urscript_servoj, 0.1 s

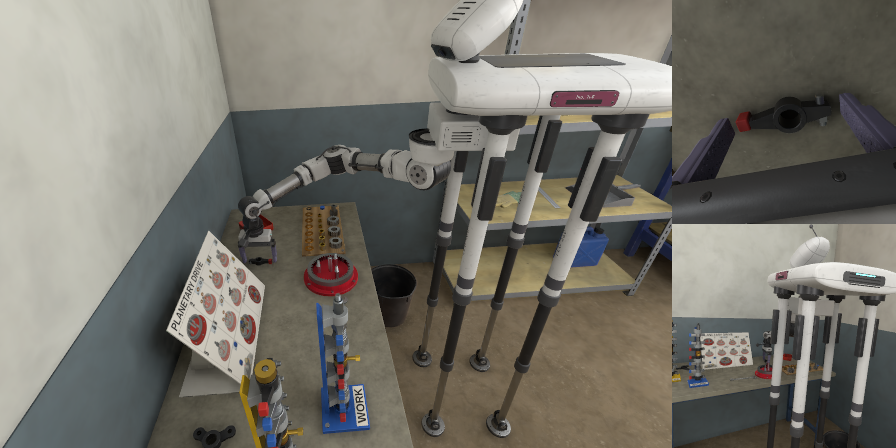R joints 41 83 -104 78 -94 75 -54, 823 -14 21, 0 0 -100, 100 6 0, 104. Torso joints 654. Base. Camera 434 1014 845, 8 -84 -54, -100 -7 -3
servoj([0.7090, 1.4446, -1.8134, 1.3642, -1.6433, 1.3103, -0.9509])
rq_move(14)
set_torso([0.654])
set_base([0.000, 0.000, 0.0000])

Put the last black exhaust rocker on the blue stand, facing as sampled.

servoj([0.7066, 1.4361, -1.8191, 1.3574, -1.6494, 1.3019, -0.9524])
